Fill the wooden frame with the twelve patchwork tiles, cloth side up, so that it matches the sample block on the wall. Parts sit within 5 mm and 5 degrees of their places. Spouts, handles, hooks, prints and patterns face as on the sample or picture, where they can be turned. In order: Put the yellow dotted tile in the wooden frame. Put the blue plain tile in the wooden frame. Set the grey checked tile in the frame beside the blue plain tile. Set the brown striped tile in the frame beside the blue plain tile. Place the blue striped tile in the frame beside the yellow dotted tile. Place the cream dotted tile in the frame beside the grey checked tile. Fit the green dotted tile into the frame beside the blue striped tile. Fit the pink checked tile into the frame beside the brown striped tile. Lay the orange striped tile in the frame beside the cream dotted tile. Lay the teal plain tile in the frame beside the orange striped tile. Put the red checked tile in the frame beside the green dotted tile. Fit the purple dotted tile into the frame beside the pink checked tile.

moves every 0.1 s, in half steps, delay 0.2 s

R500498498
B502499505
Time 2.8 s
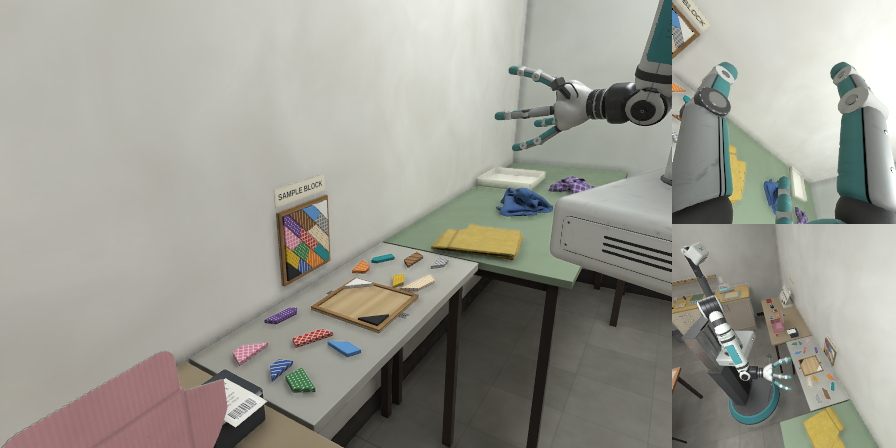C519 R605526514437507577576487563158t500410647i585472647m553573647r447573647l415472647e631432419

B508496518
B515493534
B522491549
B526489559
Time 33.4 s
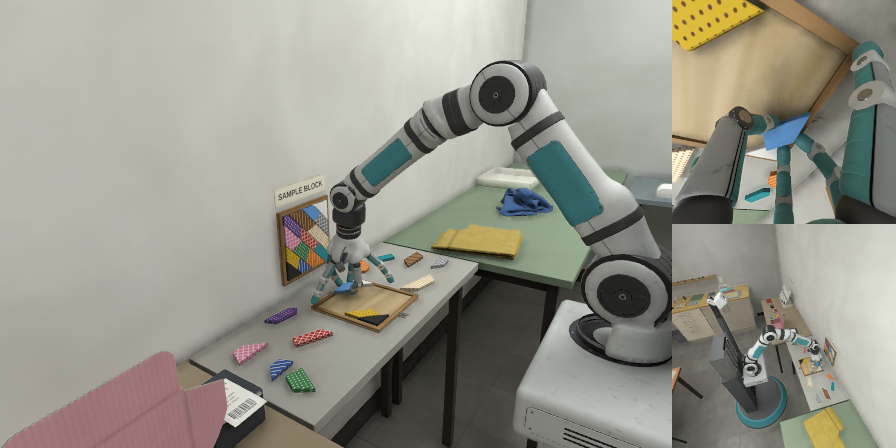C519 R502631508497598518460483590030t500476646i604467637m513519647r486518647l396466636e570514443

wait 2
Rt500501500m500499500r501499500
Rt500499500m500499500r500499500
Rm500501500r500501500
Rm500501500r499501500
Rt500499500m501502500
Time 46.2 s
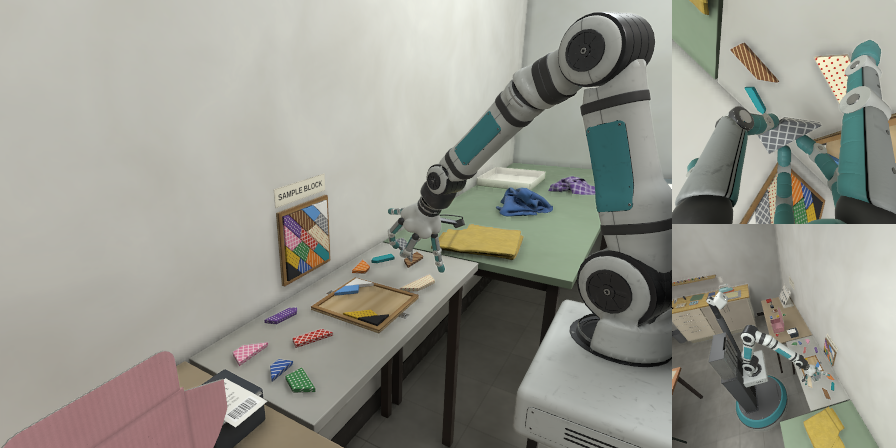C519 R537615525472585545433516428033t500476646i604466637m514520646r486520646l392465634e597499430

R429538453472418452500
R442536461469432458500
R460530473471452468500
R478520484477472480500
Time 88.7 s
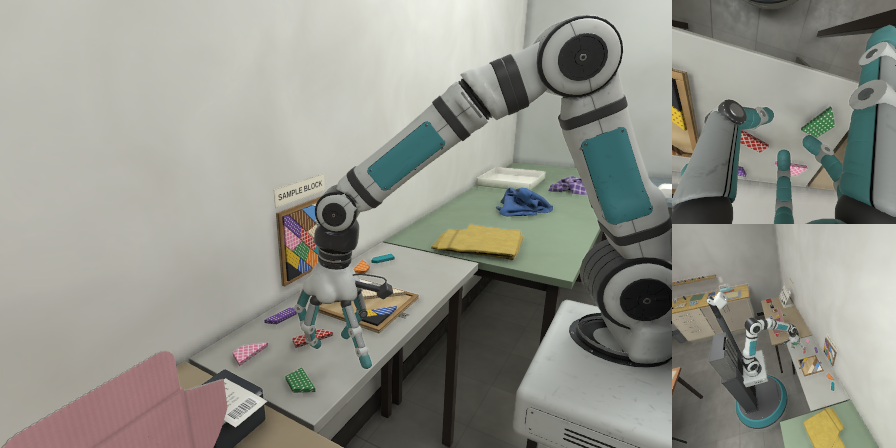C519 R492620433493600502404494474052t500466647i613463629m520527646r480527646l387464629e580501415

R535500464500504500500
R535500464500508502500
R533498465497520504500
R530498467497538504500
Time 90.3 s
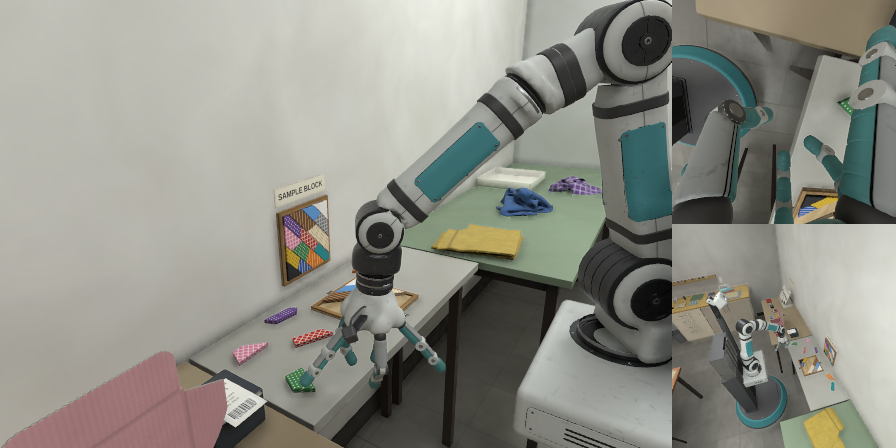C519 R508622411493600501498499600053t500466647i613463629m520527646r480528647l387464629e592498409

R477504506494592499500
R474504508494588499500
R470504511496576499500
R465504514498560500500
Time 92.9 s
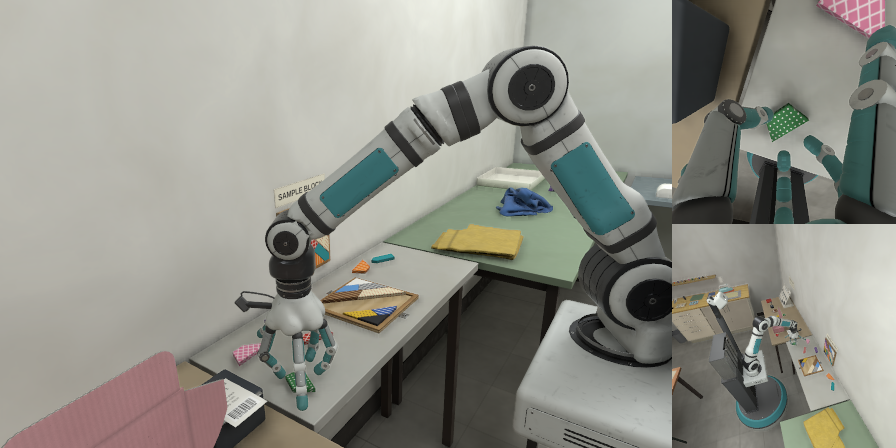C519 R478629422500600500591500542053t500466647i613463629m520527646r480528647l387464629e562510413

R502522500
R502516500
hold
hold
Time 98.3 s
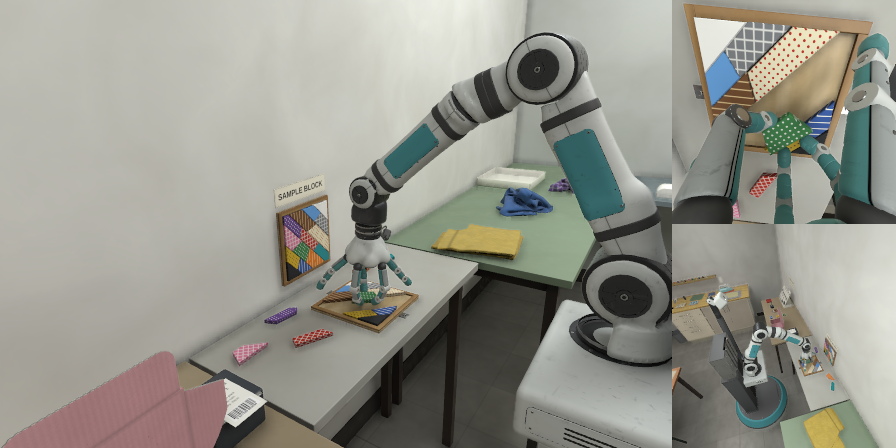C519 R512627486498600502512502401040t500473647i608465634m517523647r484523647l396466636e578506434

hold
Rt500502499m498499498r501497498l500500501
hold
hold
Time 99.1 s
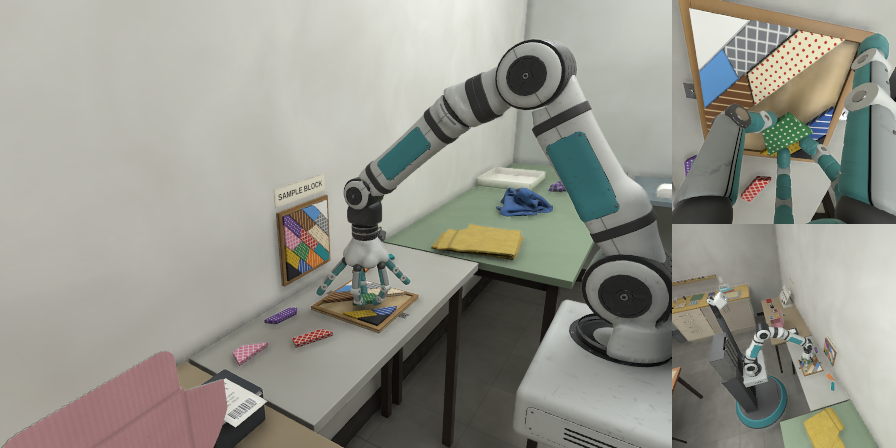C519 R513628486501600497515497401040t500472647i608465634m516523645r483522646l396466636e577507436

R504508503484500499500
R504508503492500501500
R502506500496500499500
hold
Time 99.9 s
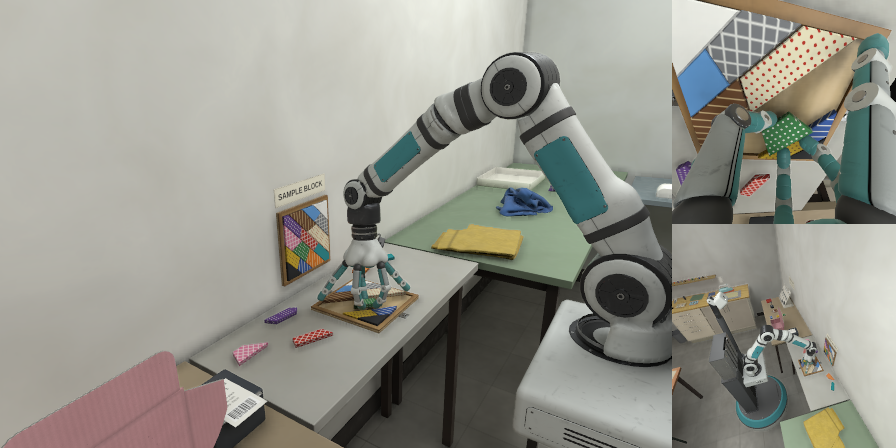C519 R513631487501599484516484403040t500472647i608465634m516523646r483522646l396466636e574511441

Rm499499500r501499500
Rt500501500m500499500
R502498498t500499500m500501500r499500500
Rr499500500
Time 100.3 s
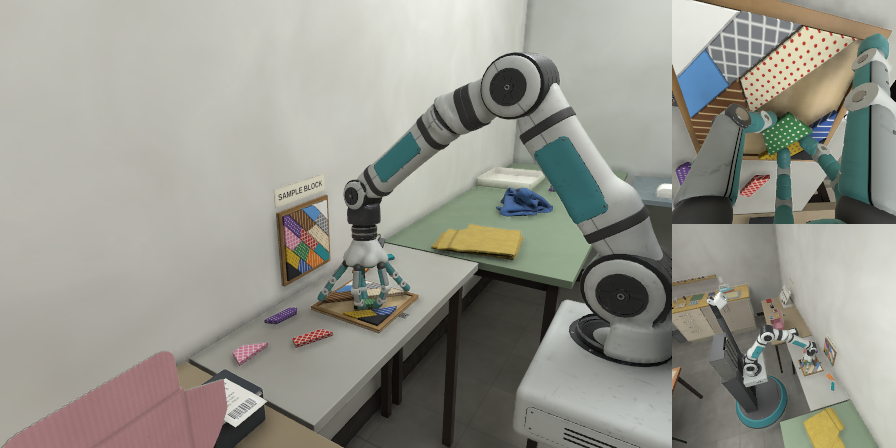C519 R513631487501599484516484403040t500472647i608465634m516523646r483523646l396466636e574511441

Rt500499500m501501500r499501500
Rt500499500
hold
Rt500499500i501500499l498499498
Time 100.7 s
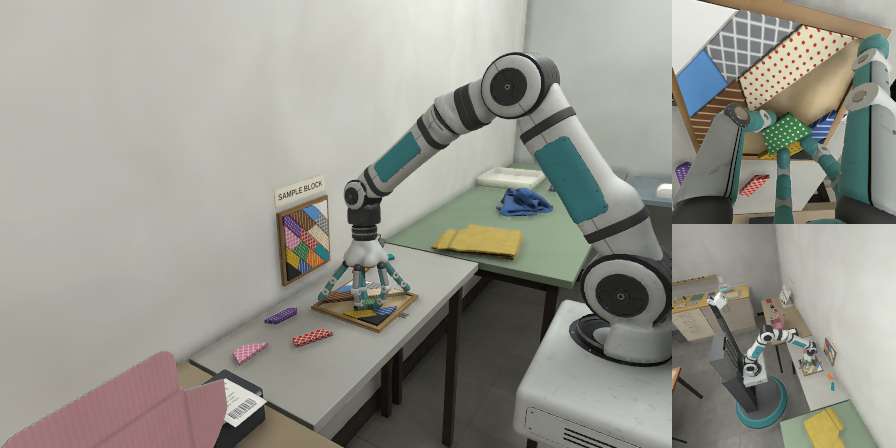C519 R513631487501599484516484403043t500471647i608465634m517524646r482523646l396466636e574511441

R503498496t500499500i503499497l495498496
R503498492i504499496r500501500l494498495
R506498489i504499497l494498495
R506498491
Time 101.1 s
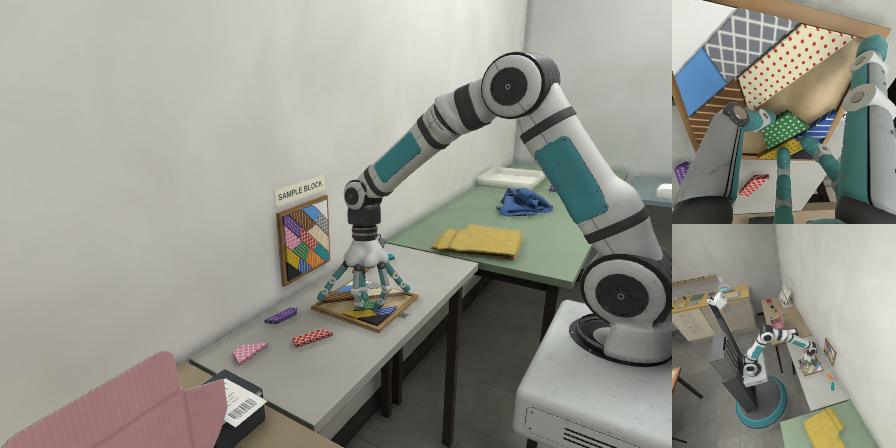C519 R513631486501599484516484403044t500470647i608465634m517524646r482524646l391464633e574510441

R503496492i504499496
R503490496502500500500
R502480500506500501500l499500499
R502470500513502504500t500501499
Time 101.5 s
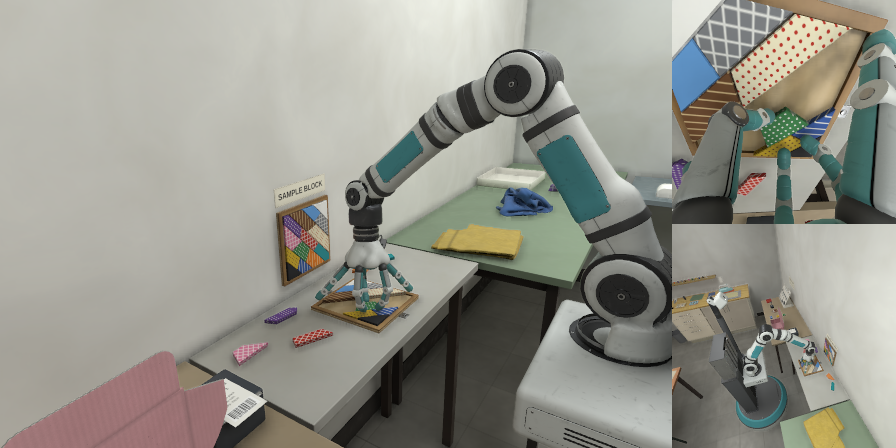C519 R513631484501599484516484403045t500468647i611464631m517524646r482524646l388463630e575510440

R498462498525508510500
R491462492531522520500m501501500l498500498
R480464488530538528500
R468466486520556536500l497499497
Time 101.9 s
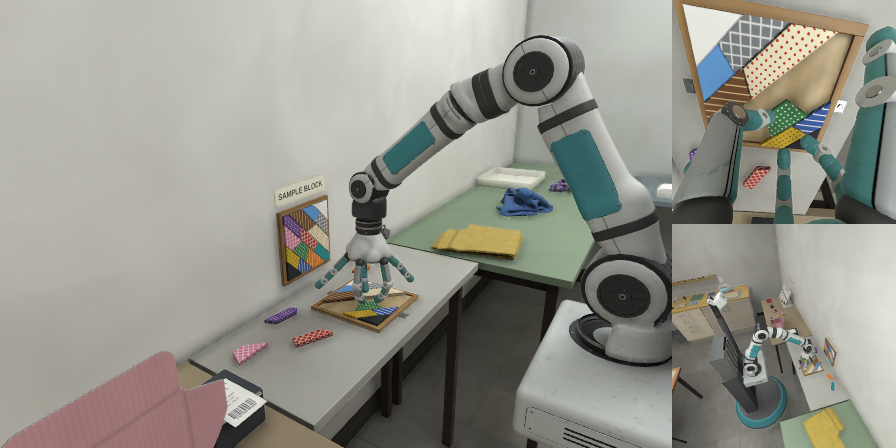C519 R512623484493600501508502400045t500469646i612464629m518524646r482524646l389464631e583503431

R458468484510568545500
R456472484500570547500
R458476484492568545500
R456480484486568544500
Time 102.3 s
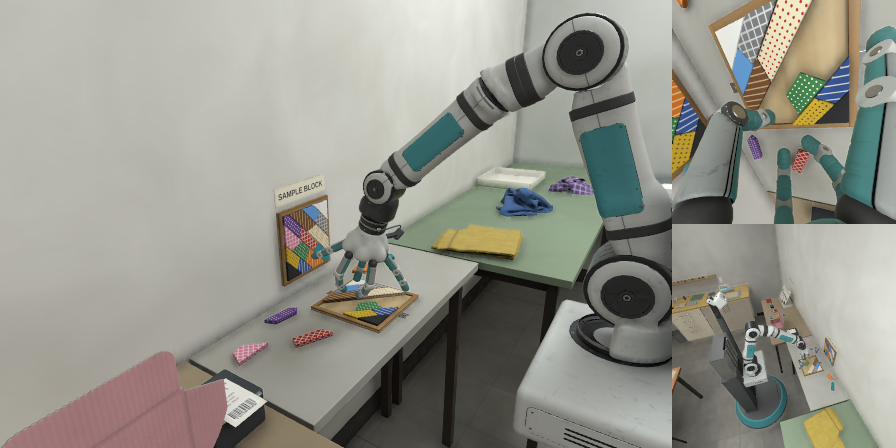C519 R503617481468593520459506409045t500469646i612464629m518525646r482524646l389464631e591499422

R454486484477568541500
R450490483469568539500
R454496486466564529500
R457500488467556516500
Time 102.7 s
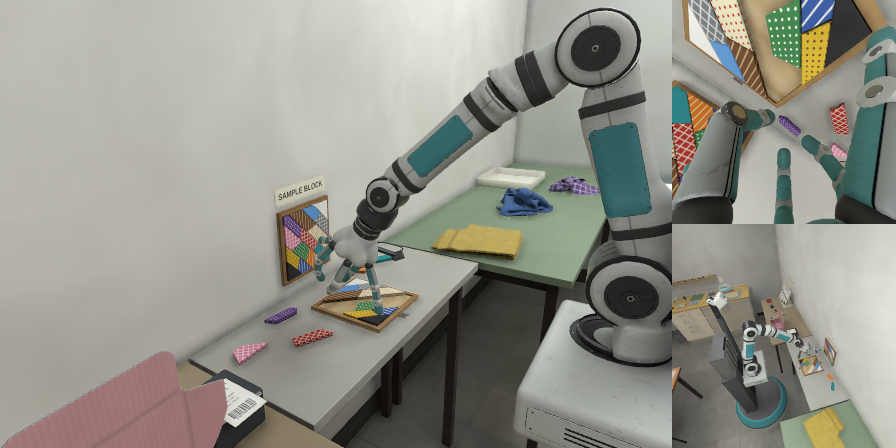C519 R491613478453584527422475443045t500469646i612464629m518525646r482524646l388464630e591499420

R459502489467552512500
R461504489470550507500
R466508488474548499500
R465510490475548493500
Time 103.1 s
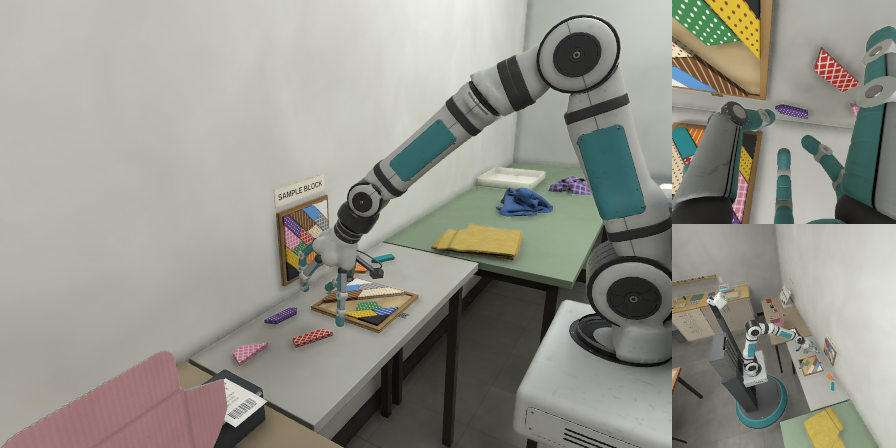C519 R482614475456586526410458487045t500469646i612464629m518525646r482524646l388464630e584501422

R465510490475550492500
R463512489478556486500
R457516488481562480500
R455520488484566477500
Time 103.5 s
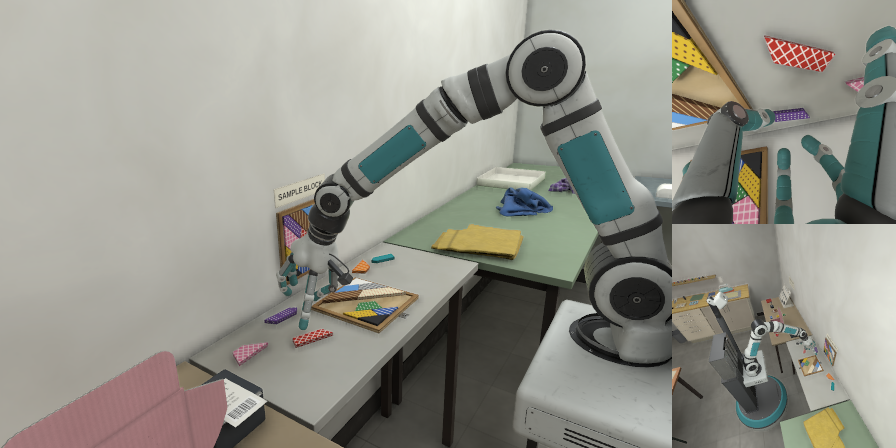C519 R474617473473593524411467530045t500469646i612464629m518525646r482524646l388464630e572506425

R459520489488564474500
R467518492495554471500
R479514494498536475500
R491510496501518484500
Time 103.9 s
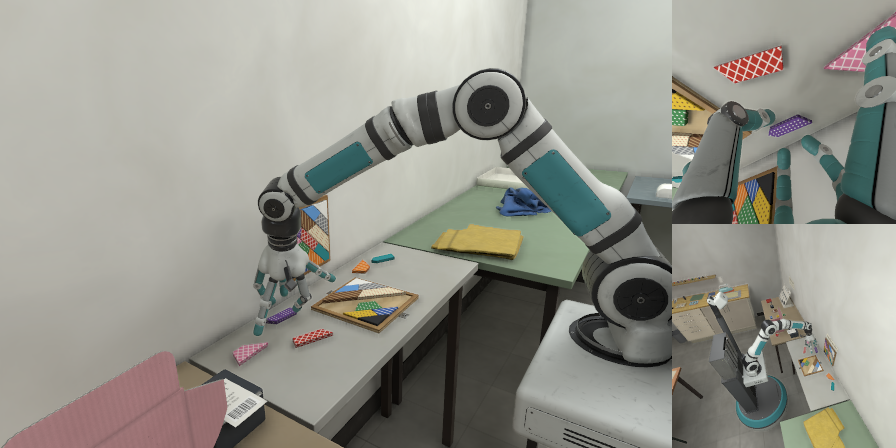C519 R466622471503598521430487570045t500469646i612464629m518525646r482524646l388464630e552520428

R500502500501508492500
hold
hold
R502498500
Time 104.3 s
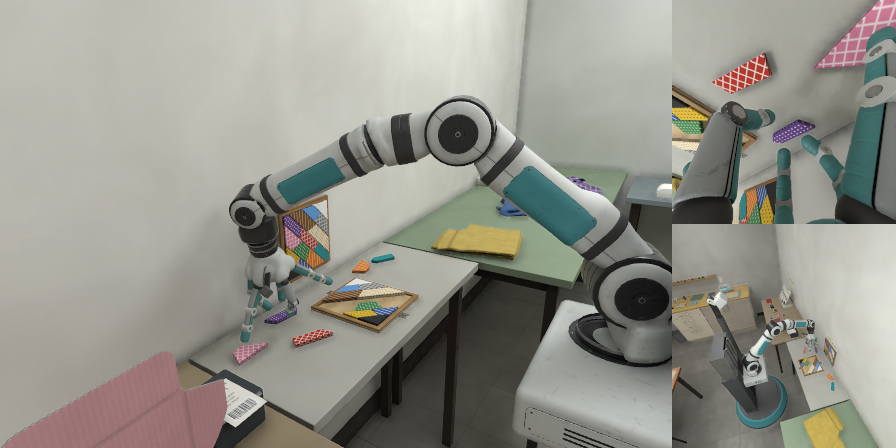C519 R464624470513597521436492576045t500469646i612464629m518525646r482524646l388464630e547526428

R502500500t500498500m501501500r499502500
R502504500
R502512502
R502518502
R504522503
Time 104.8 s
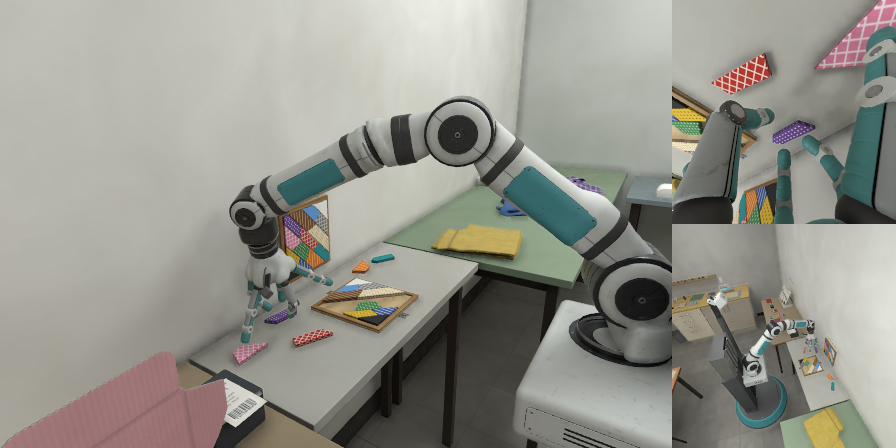C519 R464625470513597521436492576049t500468646i612464629m519526646r481526646l388464630e547527429

R504518501
R504512501
R505504505
R512500512
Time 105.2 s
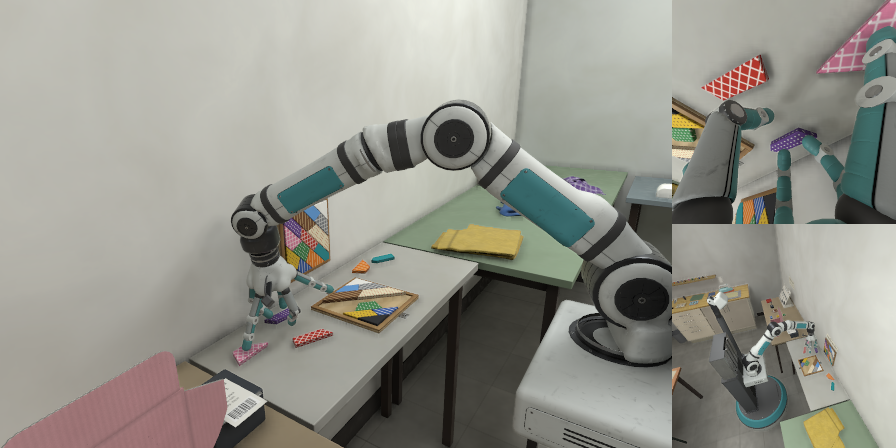C519 R465629470513597521436492576049t500467646i612464629m519526646r481526646l388464630e546528429

R519500522
R524498527i499500501
R529498530
R531498532
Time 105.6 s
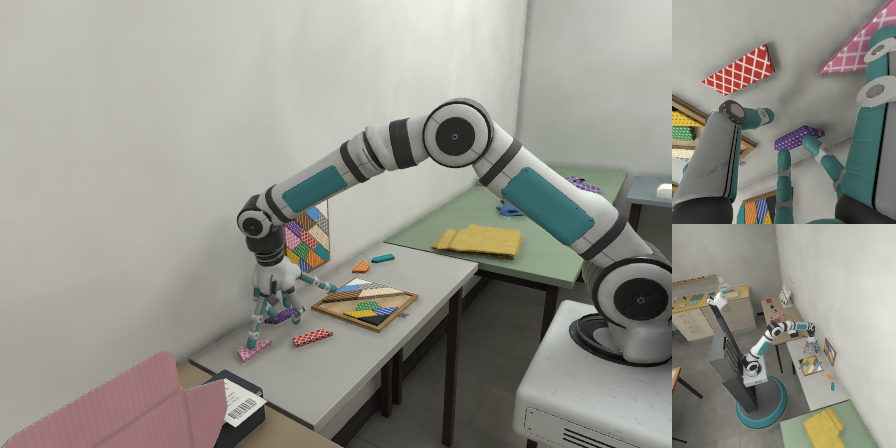C519 R468630474513597520436493576049t500467646i614463628m519526646r481526646l388464630e547526431

R529498532
R526498527
R519498520
R512496514i498501502
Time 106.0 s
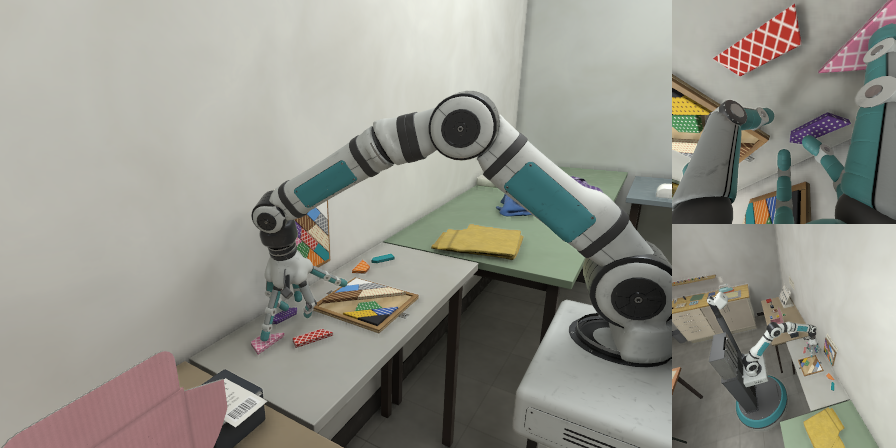C519 R474630481513597520436493576049t500467646i613463628m519526646r481526646l388464630e551524433

R507486507498500502500
R504472501493500505500
R497462491486500510500i501500500
R488460478479500515500
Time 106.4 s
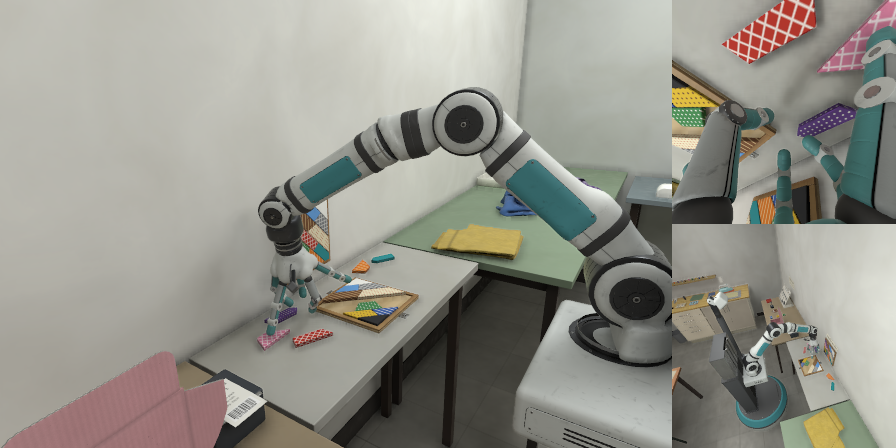C519 R475627483511598518436493576049t500467646i612464630m519526646r481526646l388464630e553522434

R468474452475500514500
R452494428478500512500
R444514415486500508500
R448522418i502499498
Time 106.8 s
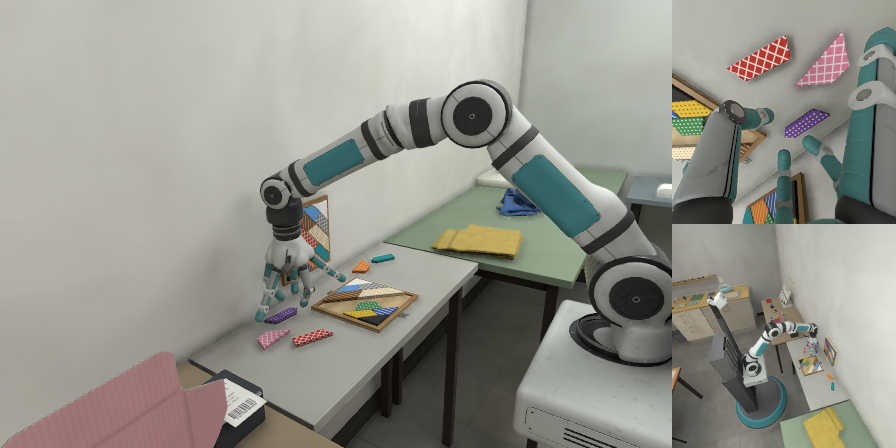C519 R468622472501600502436499577049t500467646i612464631m519526646r481526646l388464630e554521433

R461524436
R475518459500500502500
R489508482i500500499
hold
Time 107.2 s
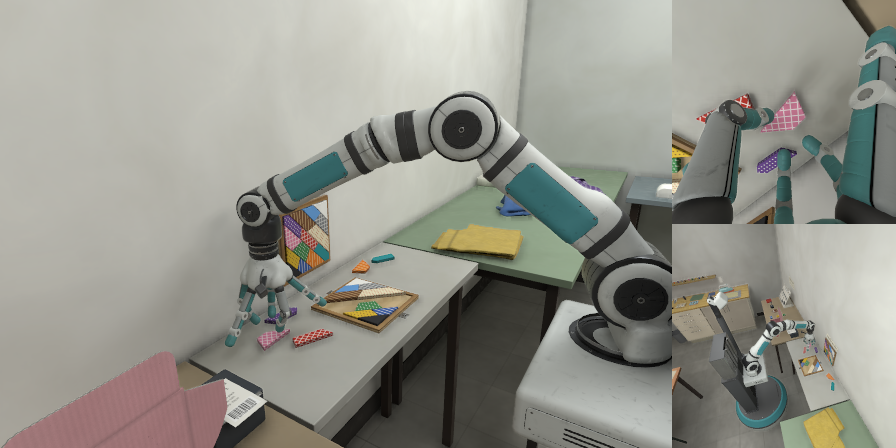C519 R458627458500600500436500577049t500467646i613463629m519526646r481526646l388464630e548525429

R502498500
hold
R502500500i500500501
R504506503
R505512505500498500500i500500501
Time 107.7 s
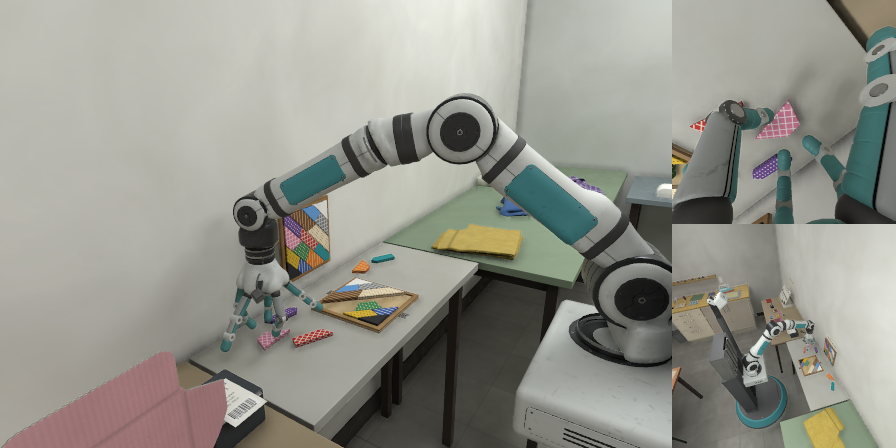C519 R458628457500600500436500577049t500467646i612464629m519526646r481526646l388464630e548525429

R505520505
R503524505
R502522502i501500499
R502514502
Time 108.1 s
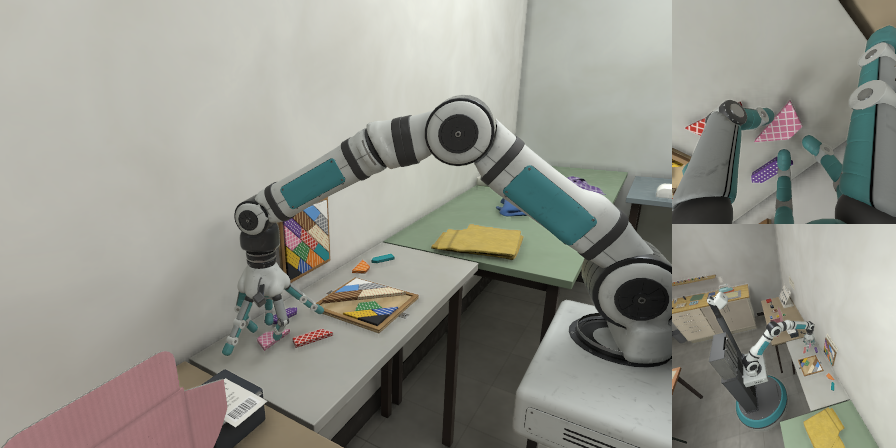C519 R458632458500600500435500576049t500467646i612464630m519526646r481526646l388464630e547527429

R502506500
Ri502499498
hold
hold
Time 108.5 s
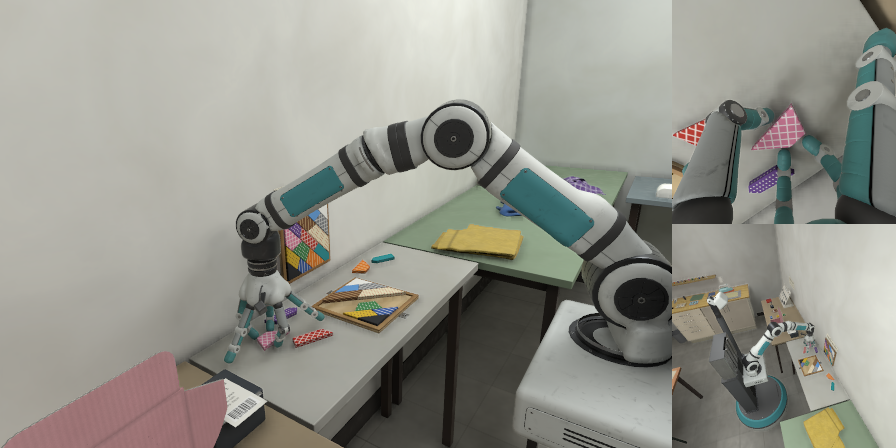C519 R458635458500600500435500576049t500467646i611464631m519526646r481526646l388464630e546528430

Rt500501500m499499500r501499500l499500499
Rt500504500m497496500r502496500
hold
Rt500504500m497496500r503496500
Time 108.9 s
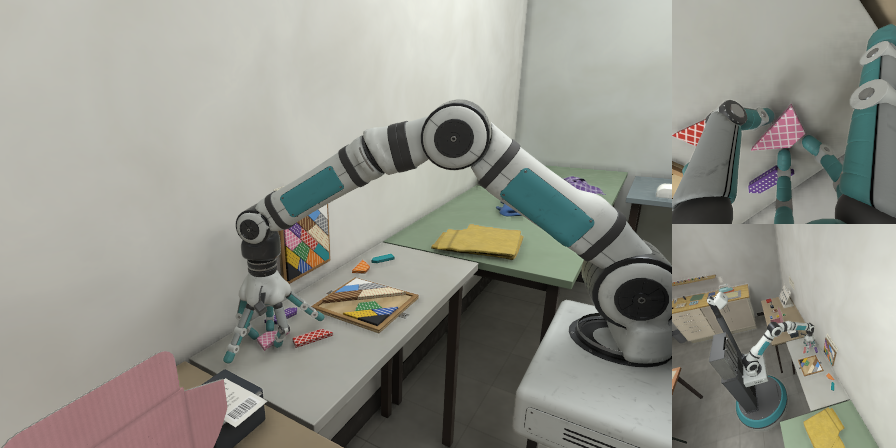C519 R458635458500600500435500576047t500469646i613463629m518525646r482526646l389464631e546528430

Rt500504500m497496500r503496500
Rt500504500m497496500
Rt500502500m497496500r503496500
Ri499500501m499499499r501499499
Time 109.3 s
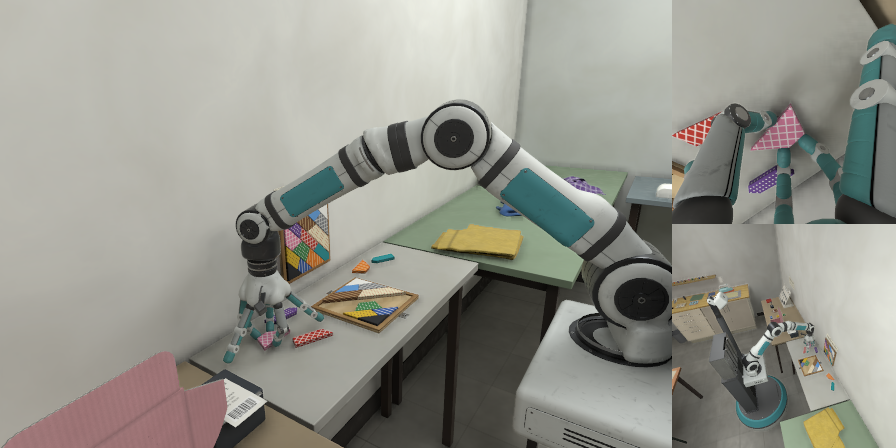C519 R458634458500600500435500576037t500473647i613463629m515521647r484521647l389464631e546528430

R502496500t500503499i498501502m499498499r501498499l500500499
R502484500i496501503r501499499l501500501
R504468501500500502500i496501503m499498499l501500501
R506454501501498506500i496501503
R509446504504490511500i495502504l501500500
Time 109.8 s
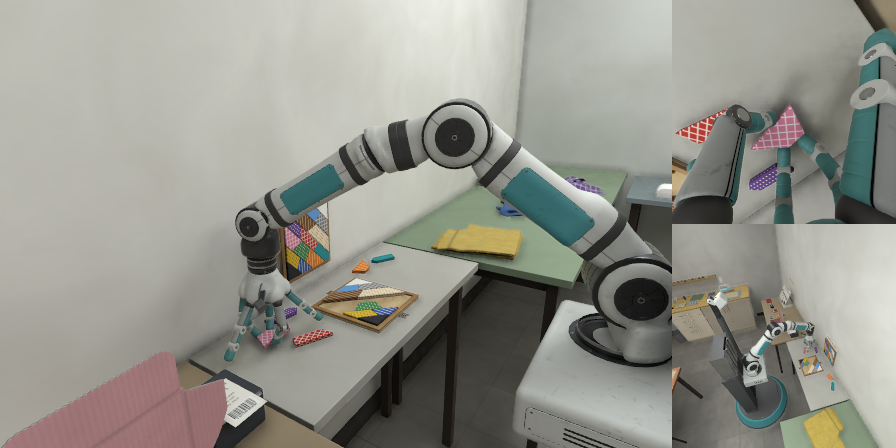C519 R458631458499600500435500576037t500473647i609464632m515521647r485521647l392465633e547526429

R521448510510474522500
R531454518517458531500
R542460524527442533500l503501502
R550468527535432531500
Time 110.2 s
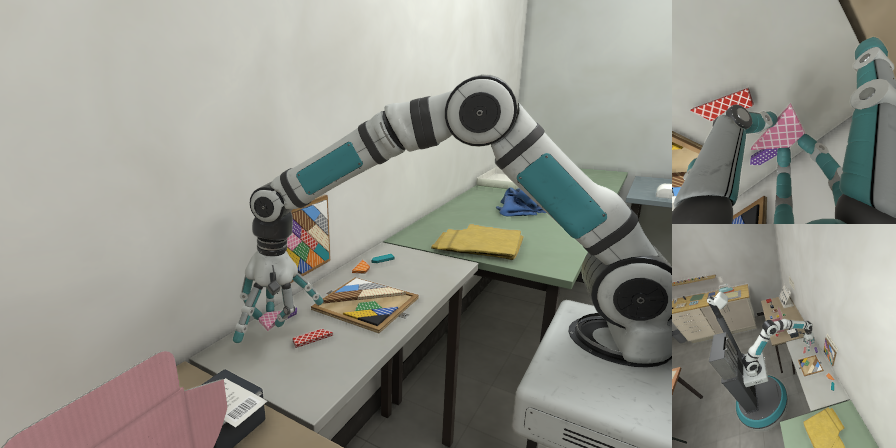C519 R462621461483598506424483562037t500473647i605466636m515521647r485521647l393465634e559514426

R552474528539428523500
R550480529542430516500
R549484531545432508500
R551492531545430498500
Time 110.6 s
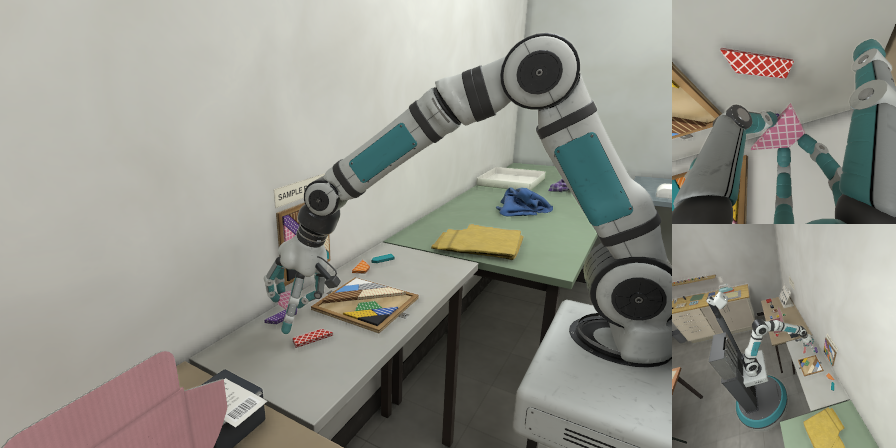C519 R472615467459589517410457507037t500473647i605466636m515521647r485521647l395466636e577504423

R553502532545428486500
R551510533537432476500
R545516530528434468500
R543520530523434463500
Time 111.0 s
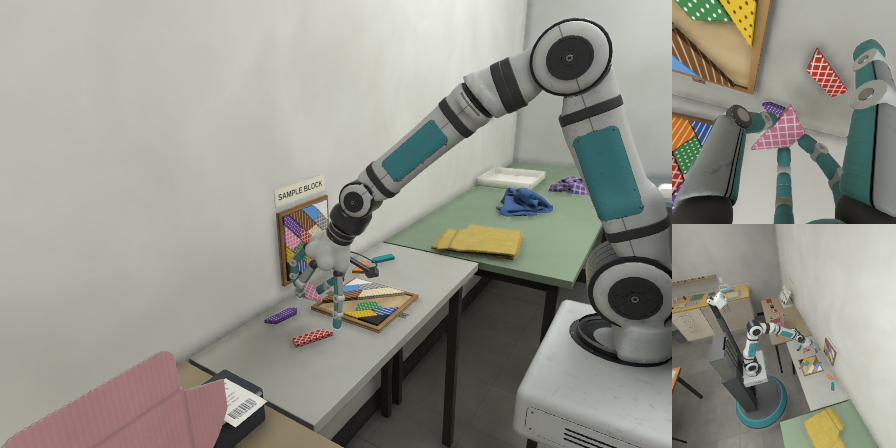C519 R483615474456587522419472448037t500473647i605466636m515521647r485521647l396466636e584501422

R543524530515434460500
R541526530508434457500
R539530529502436456500
R536532527493438458500
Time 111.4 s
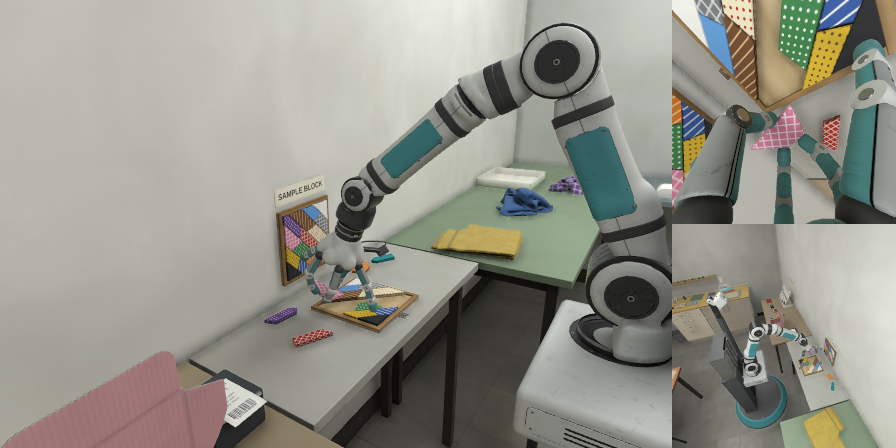C519 R492621480474596514452500412037t500473647i605466636m515521647r485521647l396466636e580503427

R531530522488450463500
R518520513488470476500
R509510506492486486500
hold
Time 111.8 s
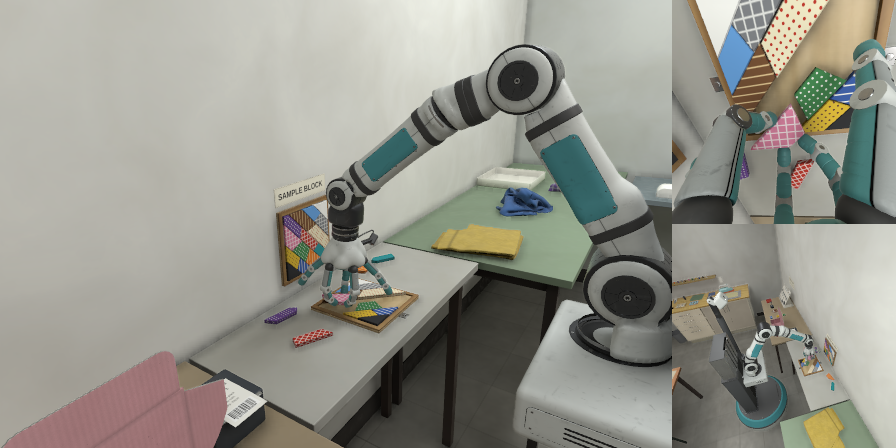C519 R499628485497600501487501401037t500473647i605466636m515521647r485521647l396466636e572510435

hold
hold
hold
R500502502494500499500
R500504502486500498500
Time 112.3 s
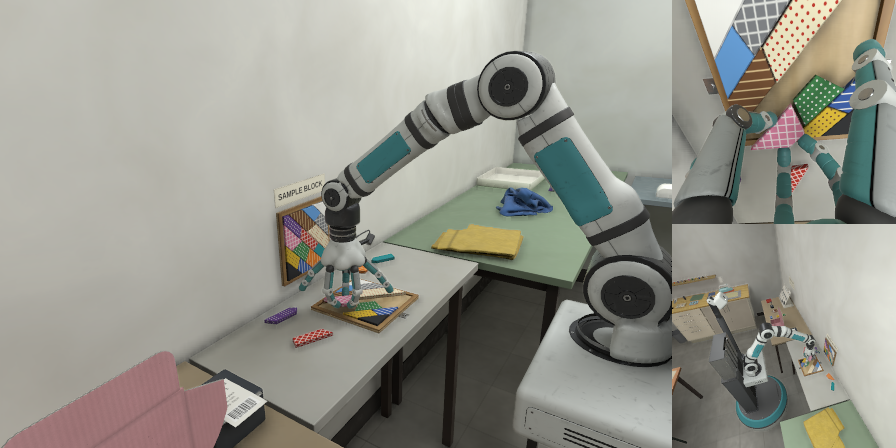C519 R499628485499600500489500401037t500473647i605466636m515521647r485521647l396466636e571510436

R499506504480500496500
R501506504480500496500
R502508502484500497500
R502508500490500498500
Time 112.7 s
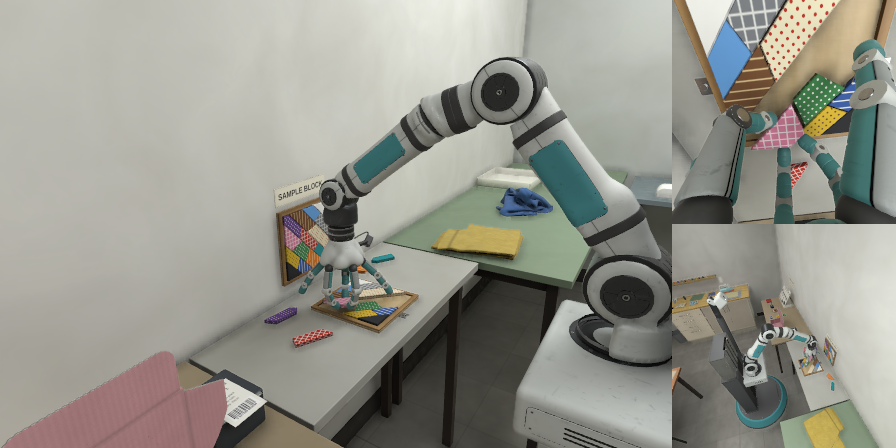C519 R499629485502599489489489401037t500473647i605466636m515521647r485521647l396466636e567514441

R502506502
R502504502
R502502500
hold
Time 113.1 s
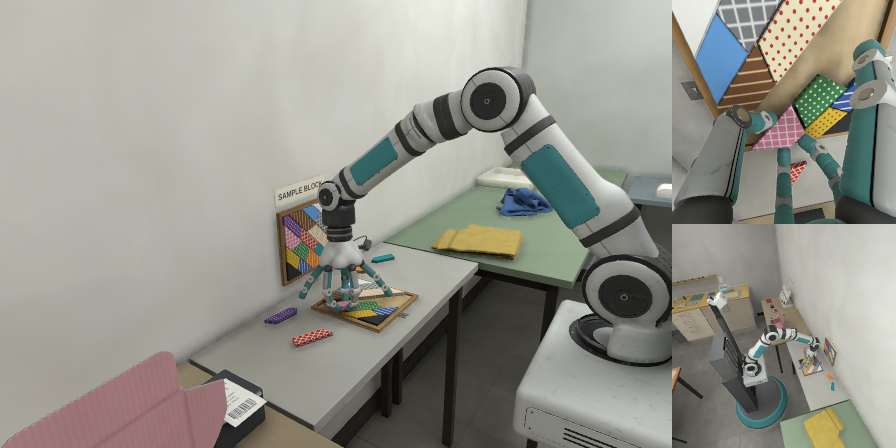C519 R499631485503598483489483402037t500473647i605466636m515521647r485521647l396466636e566516443

hold
Rt500502499m499499500r500499500
Rt500501500
Rt500499500m500501500r500501500
Rm501500500r500501500
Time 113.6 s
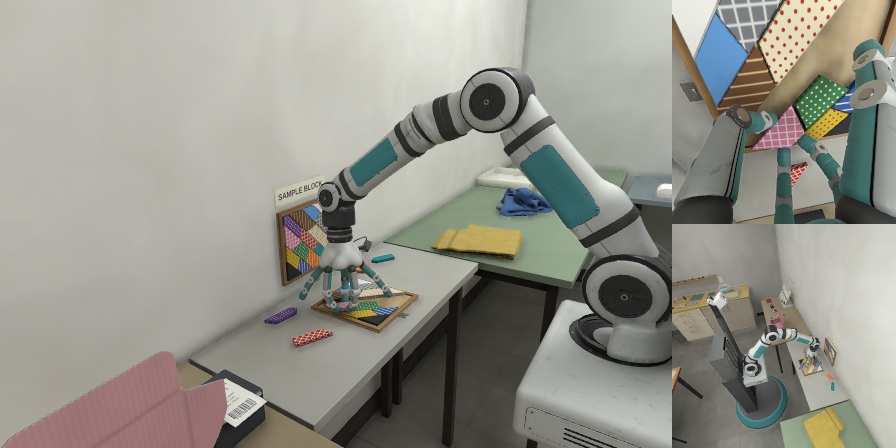C519 R499632485503598483489483402037t500473647i605466636m516521647r484521647l396466636e566516443

Rt500499500m501501500r499501500
Rt500499500r499501500
Rt500498500m501501500r499501500
Rt500499500i503499498l497499498
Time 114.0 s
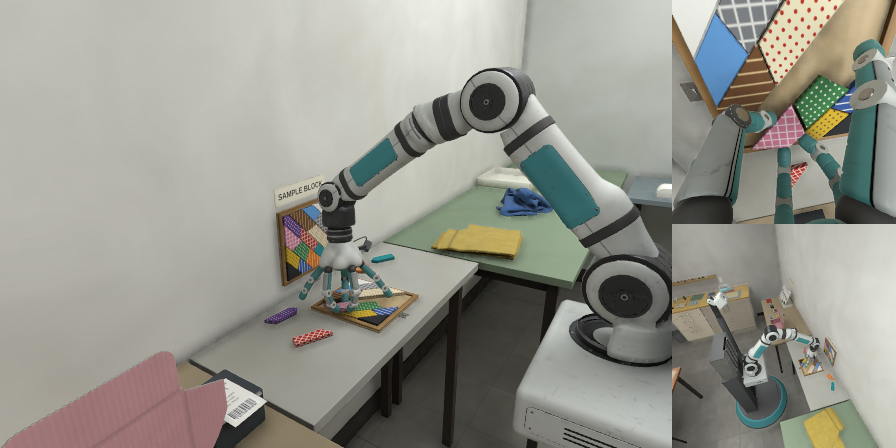C519 R499632485503599483489483402039t500472647i605466636m516522647r484522647l396466636e566516443

R502498498i505498496l495498496
Ri506498495l494498495
R503498496i505498496l495499496
R503498494i504499497l496499497
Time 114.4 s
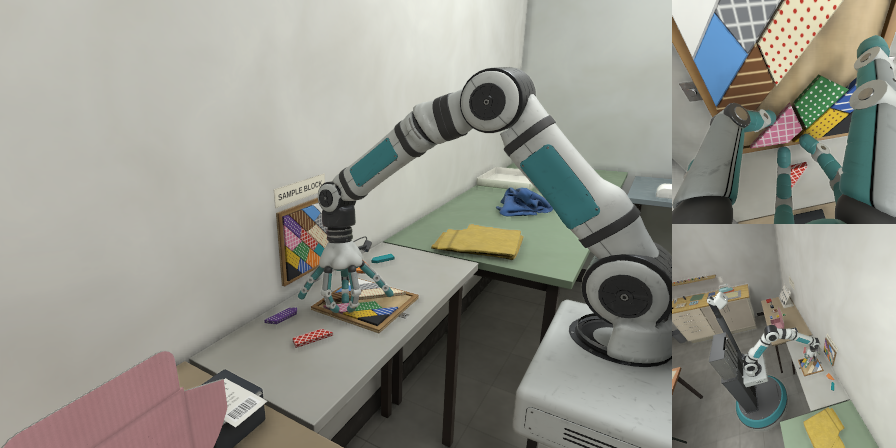C519 R499632485503599483489483402042t500471647i609465633m517523647r483523647l392464633e566516443

R503498492
R503498492
R503496492
R503488496t500501499
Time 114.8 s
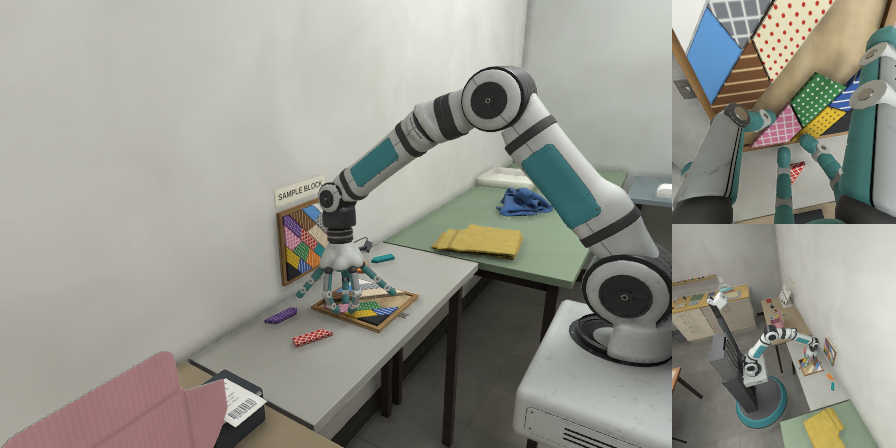C519 R499632483503599483489483402042t500470647i612464630m517523647r483523647l387463629e566515442

R502478500506500501500
R503468505517506507500t500502499
R505462509528516515500
R509464528534540524500
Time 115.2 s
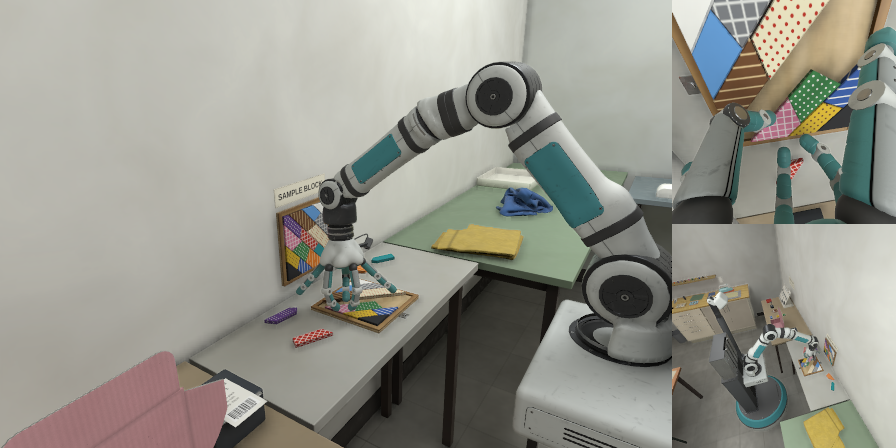C519 R500628484501599489488489401041t500471646i612464630m517523647r483523647l388463630e569512439

R512470549533564532500
R515476566520580536500t500499500m500500499l500500499
R513482573504586533500
R513494577482590519500l499500499
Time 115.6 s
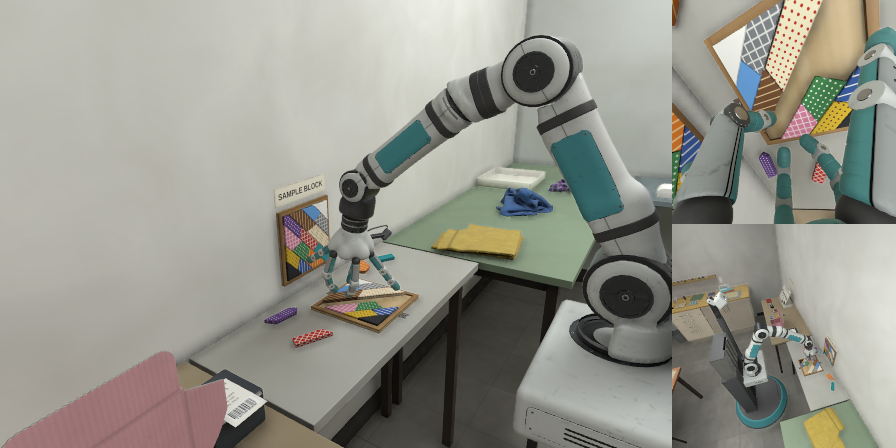C519 R501621494480597515447503415041t500472646i612464630m517523647r483523647l388464630e580504432

R510504579464590506500l496499496
R509510575451582491500l496499496
R508512567442572484500
R507512552446552482500l497499497
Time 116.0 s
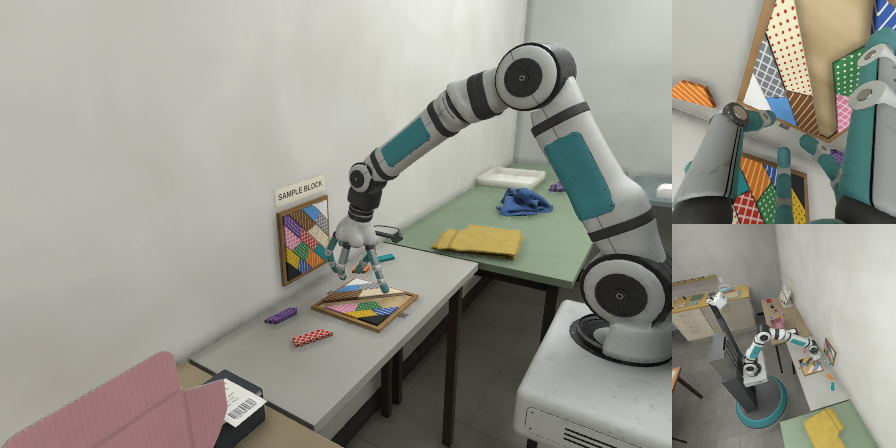C519 R503621511484599505406486469042t500471646i612464630m517523646r483523647l389464631e576511444

R507510532458530484500l498499498
R503506515475512490500
Rl497499497
R502498498500500500500
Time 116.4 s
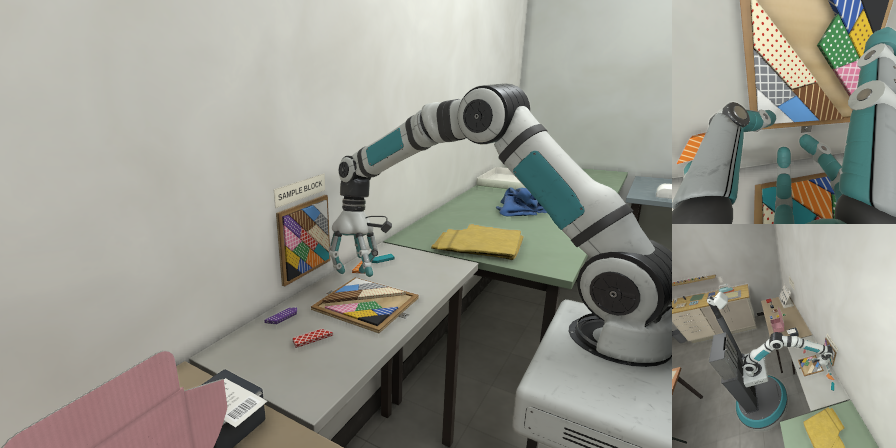C519 R504624518493597477400493499042t500471646i612464630m517523646r483523647l389464631e569525459

hold
Rm501501500r499501499l498499498
R500502500t500496500m503504500r497504499
R500508500t500495500m503505500
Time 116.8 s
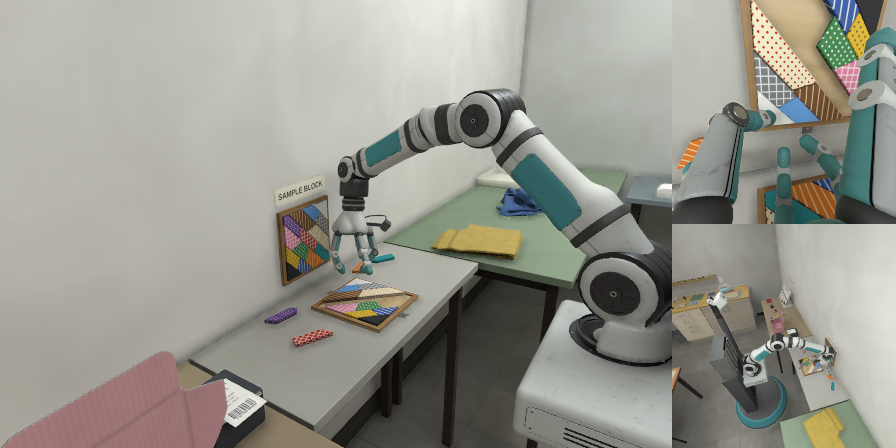C519 R505624518493597477400493499042t500471646i612464630m517523646r483523647l388464630e569525460

R500514500r497504500
R502520500
R502518500
R502514500
